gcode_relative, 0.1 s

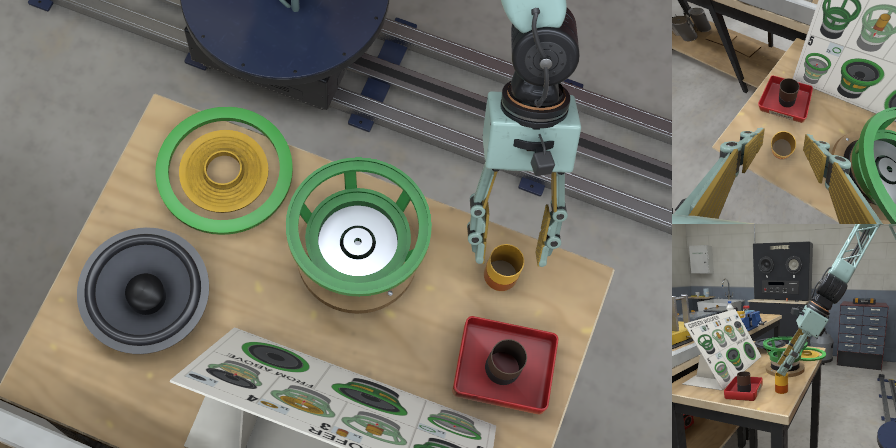R 675 703 113, 48 17 -86, 34 -94 0, 77. Camera 1277 687 1661, -32 -14 -94, -39 92 0

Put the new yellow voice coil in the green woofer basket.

G91 G1 X0.3 Y-0.5 Z-8.4
